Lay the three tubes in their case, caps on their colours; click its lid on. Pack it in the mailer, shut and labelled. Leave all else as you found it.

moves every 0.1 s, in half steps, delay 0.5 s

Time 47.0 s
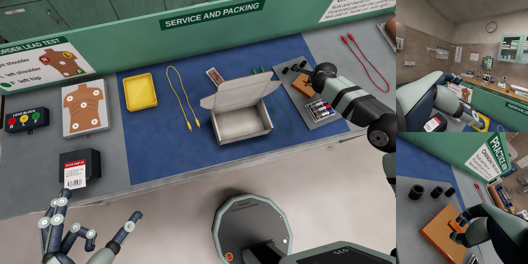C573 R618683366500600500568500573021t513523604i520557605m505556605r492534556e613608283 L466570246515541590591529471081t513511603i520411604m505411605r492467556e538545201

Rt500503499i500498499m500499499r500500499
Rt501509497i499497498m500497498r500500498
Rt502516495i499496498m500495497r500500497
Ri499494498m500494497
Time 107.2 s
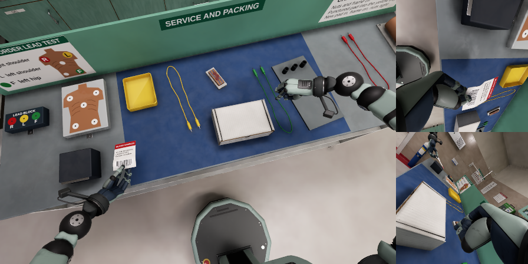C573 R570657333464593509410463522000t518537568i515540604m505536563r492534556e629593265 L438660271539509592497401511000t513466604i519459605m501459605r490462603e435573195

L604498537492500498500m503509494
L604496539494500498500
L604496539494500498500
L600496537494502498500
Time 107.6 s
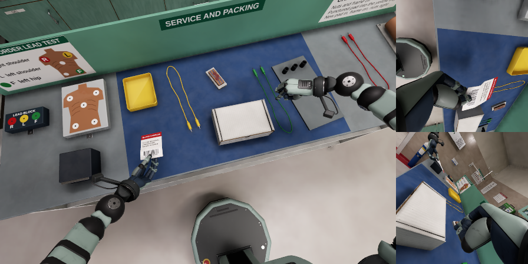C573 R570657333464593509410463522000t518537568i515540604m505536563r492534556e629593265 L460660280539513591497401515000t514466604i519459605m502459605r490462603e443568205

L602498537494502498500
L602498539494500498500
L600498539494500498500
L602496537494500498500
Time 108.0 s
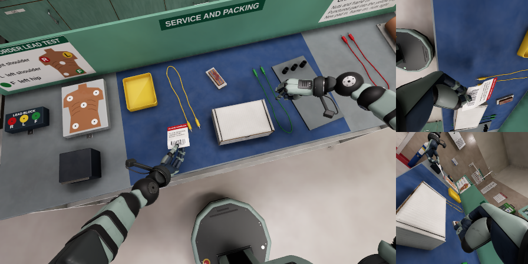C573 R570657334464593509410463522000t518537568i515540604m505536563r492534556e629593265 L483660289539517590496402520000t514467604i519459605m502460605r490462603e456565217

L602496537494500498500
L602498537492500500500
L598498537494500500500e542530530
L596498537494502498500e518542534
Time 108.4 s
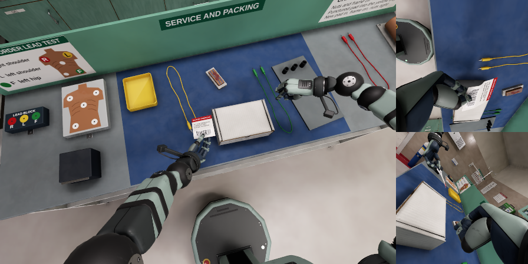C573 R570657334464593509410463522000t518537568i515540604m505536563r492534556e629593265 L505660297540521589495403525000t514467604i519459605m502460605r490462603e472564226

L576498529e506542532
L552498520496500498500e504534524
L526498508e502522516
L508498500500500500500e502510508
